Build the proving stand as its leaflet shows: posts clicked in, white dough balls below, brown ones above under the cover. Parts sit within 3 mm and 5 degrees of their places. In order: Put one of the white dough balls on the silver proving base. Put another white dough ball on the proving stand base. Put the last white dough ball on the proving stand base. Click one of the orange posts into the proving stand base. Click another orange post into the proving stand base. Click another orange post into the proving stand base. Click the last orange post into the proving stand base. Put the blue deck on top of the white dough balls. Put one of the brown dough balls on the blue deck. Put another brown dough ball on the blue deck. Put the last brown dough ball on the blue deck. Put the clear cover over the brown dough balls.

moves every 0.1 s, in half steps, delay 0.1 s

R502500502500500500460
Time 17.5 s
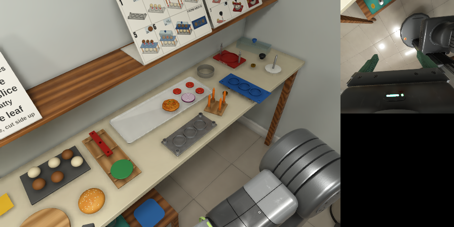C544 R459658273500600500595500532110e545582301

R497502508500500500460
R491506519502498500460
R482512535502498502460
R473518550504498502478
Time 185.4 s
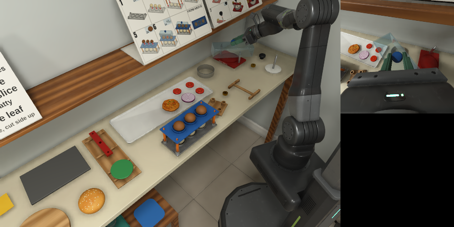C544 R571672555425557534540499591029e615589454

R442490400498482500500
R442490400498482498500
R442490400500482498500
R442490400500482500500
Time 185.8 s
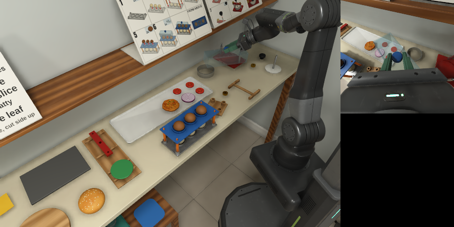C544 R556670530421558522526499596029e614585441

R442492400498482500500
R444492400498482498500
R444492400500482498500
R444494400500482500500
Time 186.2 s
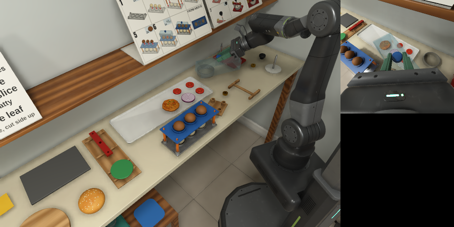C544 R545669511420559513515499599029e614583428

R444496400498482500500
R444496402498484498500
R444496402500484498500
R446498400500482500500
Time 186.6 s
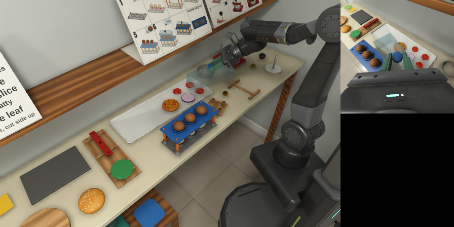C544 R530668487420560501501499600029e617582419

R446500402500482500500
R444500404500484500500
R446504402500484498500
R448508406500484498500
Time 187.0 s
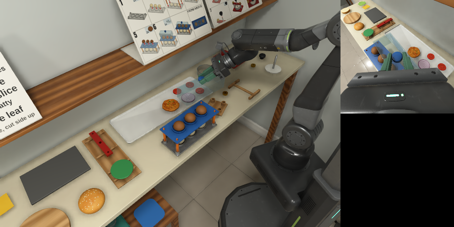C544 R518669465421561491488499599029e620582414

R452514413498484500500
R461522427498486500500
R469528446500490500500
R480532467500494500500
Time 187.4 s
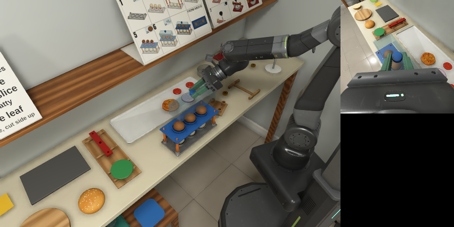C544 R510674451422561485480499598029e618582416

R491530485
R498520496
R502510498
hold
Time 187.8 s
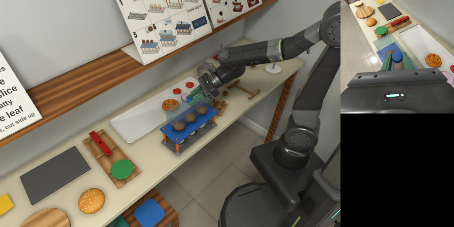C544 R509679449423561483479500598029e614582418

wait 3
R502498502
R504500504
hold
hold
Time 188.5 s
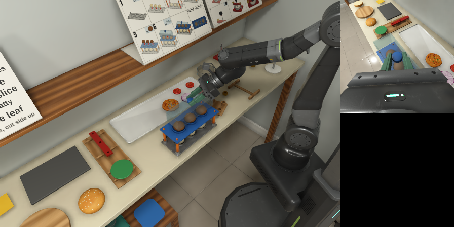C544 R509679450423561484479500598029e614582418

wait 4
R500508500
R500518500
R500522500
R500522500
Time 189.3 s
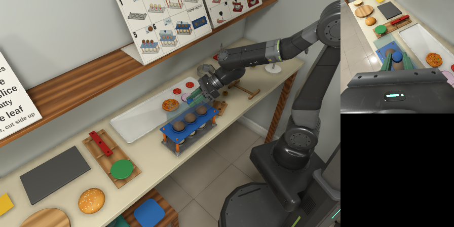C544 R509682450423561484479499598029e611582419

R500524500
R502524500
R502522500
R502518500
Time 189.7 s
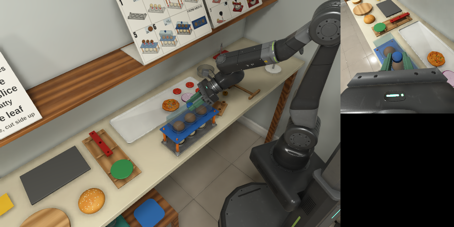C544 R509687449423561483479500598029e607583422

R502514500
R502510500
R502506500
hold
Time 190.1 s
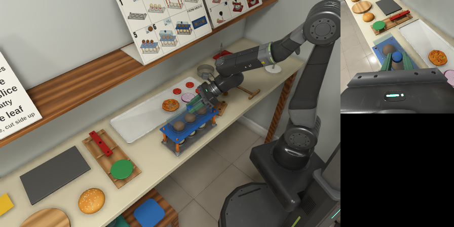C544 R509690450422561484479500598029e605583423

hold
R502498500
hold
hold
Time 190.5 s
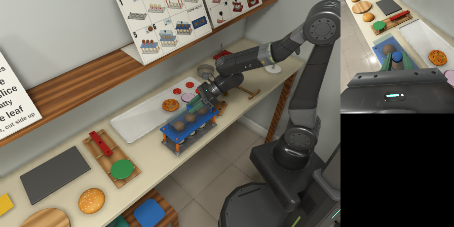C544 R509690450423561484479500598029e605583423

hold
R500500500500500500519
hold
hold
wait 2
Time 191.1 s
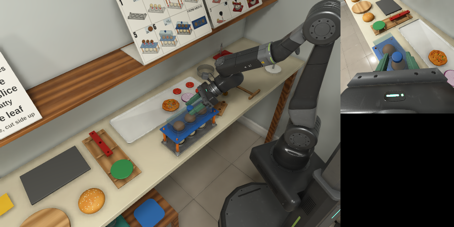C544 R509690450423561483479500598048e605583423

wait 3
R510494503
R522488503498498500500
R534478502
R542470501500500500532
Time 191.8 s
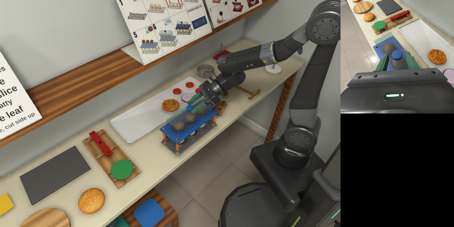C544 R513688450423561482478500598048e609583421

R553466487
R562464472
R567466458500500498500
R568468448
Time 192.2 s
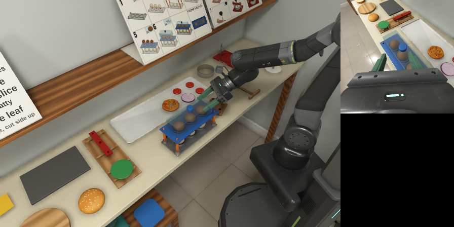C544 R526680445423561483479500598080e627582410

R568470446
R564472448
R555478456
R547482463
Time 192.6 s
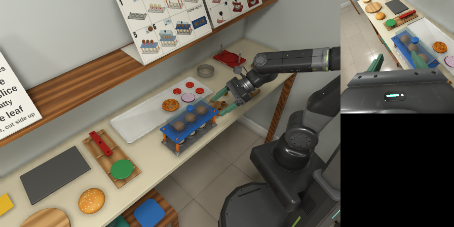C544 R540674433423561483479500598080e651588400

R532486474
R521490483
R511496491
hold
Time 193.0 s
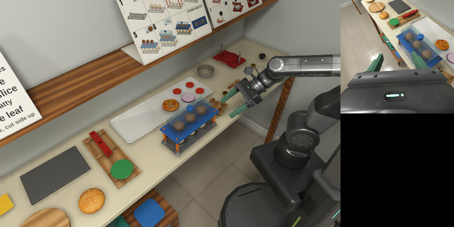C544 R545671429423562483479500598080e663592398

R500500500
hold
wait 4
R498500502
hold
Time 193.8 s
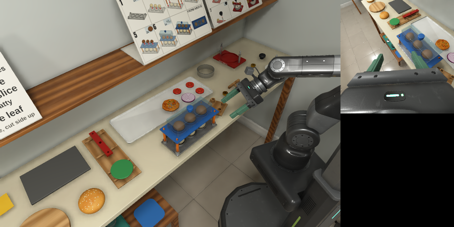C544 R545671429423562483478500598080e663592398

hold
hold
R498504502500502500500
R498506504502506498500
R498510504502508494500
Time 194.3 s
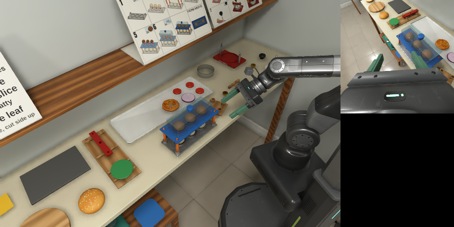C544 R545672429423563485481500598080e664592400

R496510506501510492500
R495514508501512490500
R493516508501512490500
R494514506501514492500
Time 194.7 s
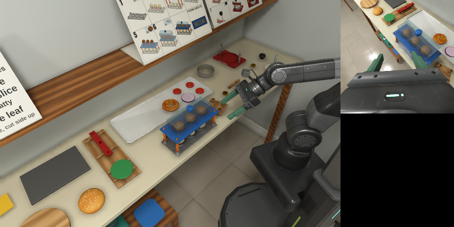C544 R544675430427568491488500599080e664592407

R494514506501514492500
R494516506501514490500
R493518508501516488500
R491520507501518488500
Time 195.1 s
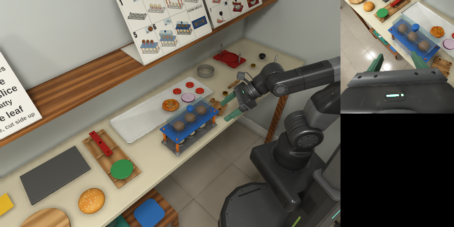C544 R542679431433574501501500600080e661590414

R491522507499520488500
R491526509499522486500
R489530509499526486500
R487536509497530486500
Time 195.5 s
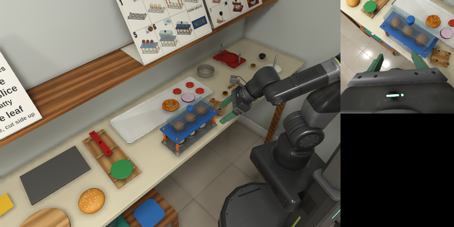C544 R541684433441580510517500599080e651586417

R487540511495532484500
R487542511493534484500
R485542511493534486500
R485542509493534488500
